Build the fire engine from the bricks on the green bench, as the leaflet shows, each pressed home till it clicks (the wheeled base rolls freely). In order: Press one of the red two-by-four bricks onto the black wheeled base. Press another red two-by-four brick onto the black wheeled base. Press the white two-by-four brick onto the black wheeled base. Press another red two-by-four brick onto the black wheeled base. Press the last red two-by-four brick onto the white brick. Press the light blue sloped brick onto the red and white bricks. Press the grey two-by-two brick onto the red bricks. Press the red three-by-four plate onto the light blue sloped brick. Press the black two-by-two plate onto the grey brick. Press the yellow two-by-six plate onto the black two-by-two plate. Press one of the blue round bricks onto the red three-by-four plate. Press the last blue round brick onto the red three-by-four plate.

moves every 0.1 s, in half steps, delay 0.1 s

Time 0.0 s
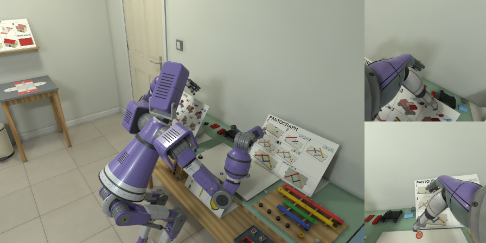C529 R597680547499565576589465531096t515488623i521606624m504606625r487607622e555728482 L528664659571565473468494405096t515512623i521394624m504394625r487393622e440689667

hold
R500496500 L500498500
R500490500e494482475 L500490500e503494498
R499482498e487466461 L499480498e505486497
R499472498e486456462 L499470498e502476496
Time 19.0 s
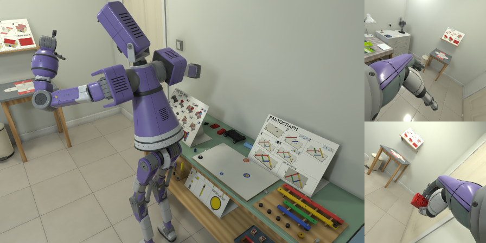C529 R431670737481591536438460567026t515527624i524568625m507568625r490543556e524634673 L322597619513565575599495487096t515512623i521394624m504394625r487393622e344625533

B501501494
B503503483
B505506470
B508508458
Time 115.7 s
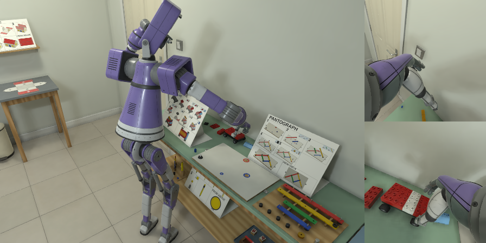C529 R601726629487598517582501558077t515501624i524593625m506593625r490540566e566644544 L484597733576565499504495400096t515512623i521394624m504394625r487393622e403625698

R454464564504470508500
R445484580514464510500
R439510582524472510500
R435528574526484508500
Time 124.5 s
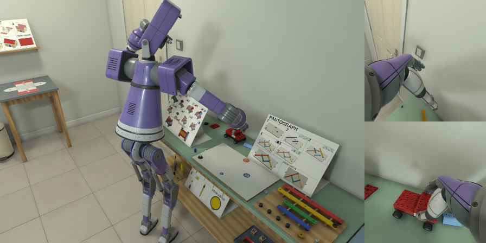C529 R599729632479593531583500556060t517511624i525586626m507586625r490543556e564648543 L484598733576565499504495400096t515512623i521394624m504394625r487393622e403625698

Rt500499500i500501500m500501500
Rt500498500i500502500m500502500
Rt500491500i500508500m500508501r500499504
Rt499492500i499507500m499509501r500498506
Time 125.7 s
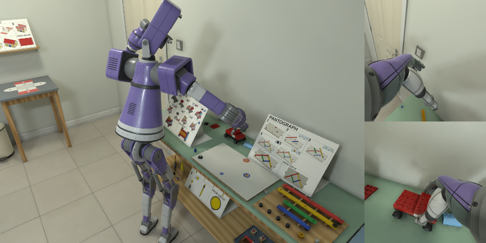C529 R599727633479593531583500556075t515502624i524592626m506592625r490540566e564647543 L484597733576565499504495400096t515512623i521394624m504394625r487393622e403625698

R502444496494506502500
R504430494488514504500
R510420492482526506500
R510422490474538506500
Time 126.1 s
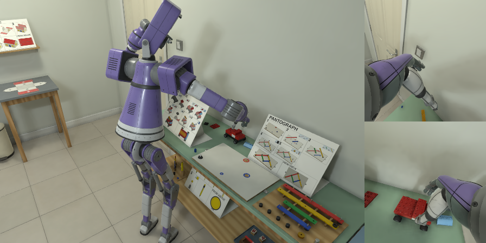C529 R600713631480594526589506546075t515502624i524592626m506592625r490540566e567639540 L484597733576565499504495400096t515512623i521394624m504394625r487393622e403625698

R510436490472544504500
R510450492474548500500
R508468492480550496500
R508482492484550492500
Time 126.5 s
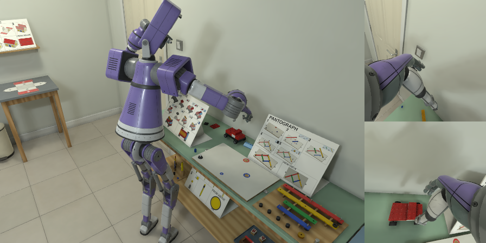C529 R602702628487598515599512511075t515502624i524592626m506592625r490540566e569640545 L484597733576565499504495400096t515512623i521394624m504394625r487393622e403625698

R506498492488550490500
R508510488492552488500
R510526482498552486500
R514538478504552484500
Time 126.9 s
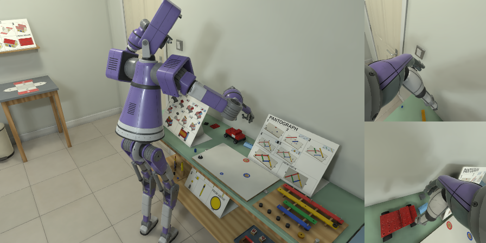C529 R605703625500599513596503472075t515502624i524592626m506592625r490540566e567647552 L484597733576565499504495400096t515512623i521394624m504394625r487393622e403625698

R518552470510550484500e490522512
R522564464514548484500e494512504
R528576456518542484500e494506498
R528584454520536486500e492508494
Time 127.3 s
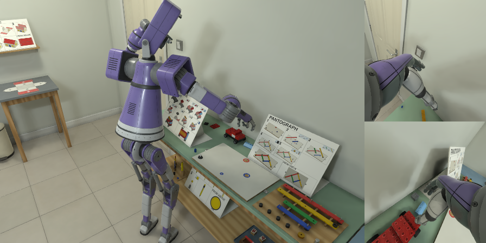C529 R610717618518597519581497441075t515502624i524592626m506592625r490540566e566651553 L484597733576565499504495400096t515512623i521394624m504394625r487393622e403625698

R524578460518528490500e494506498
R518572468514518494500e498504504
R512552482508510496500e502502510
R504538490504504498500e502504512
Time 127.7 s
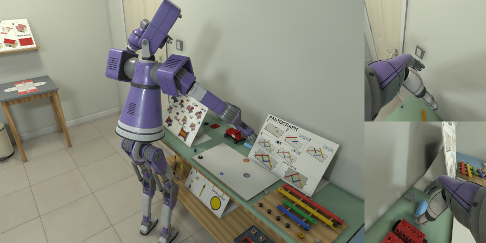C529 R615731611526593526571500430075t515502624i524592626m506592625r490540566e565652554 L484597733576565499504495400096t515512623i521394624m504394625r487393622e403625698

R502520496
R502504500
R500500500
hold
hold
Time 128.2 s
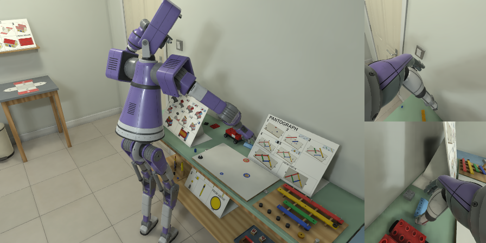C529 R615734611527593527571500429075t515502624i524592626m506592625r490540566e565652555 L484597733576565499504495400096t515512623i521394624m504394625r487393622e403625698

R500512500
R500526502e498506516
R498530502e500506518
R500524502t500502500i500498500m500497500e500506516
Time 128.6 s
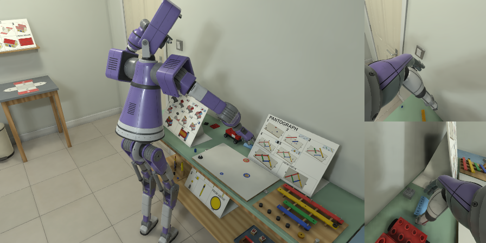C529 R615738611527593527571500429075t515502624i524592626m506592625r490540566e565653557 L484597733576565499504495400096t515512623i521394624m504394625r487393622e403625698

R500524500t500505500i500496500m500495500e498508512
R502516500i500496500m500495500e498504512
R498512500t500505500i500496500m500495500
Rt500504500i500496500m500495500
